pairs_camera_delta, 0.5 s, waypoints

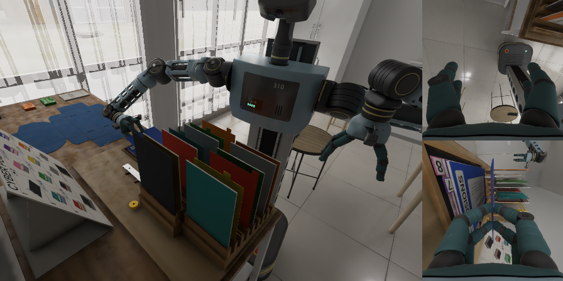R -308 -28 929, 73 47 -49, 11 -80 -59, 0, tips 19 -5 130, 19 6 130, -19 6 130, -19 -5 130. L 365 57 571, -5 84 55, -85 -32 42, 112, tips 19 66 131, 19 -66 131, -19 -66 131, -19 66 131. Base. Camera 576, 5 -84 -55

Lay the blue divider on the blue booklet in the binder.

R: position x=-1 y=+10 z=+7 thumb thumb_x=+0 thumb_y=+20 thumb_z=-12 index index_x=+0 index_y=-33 index_z=-26 middle middle_x=+0 middle_y=-32 middle_z=-23 ring ring_x=+0 ring_y=+30 ring_z=-21 | L: position x=+0 y=+0 z=+0 | base forward=+0 left=+0 turn_left=+0.0
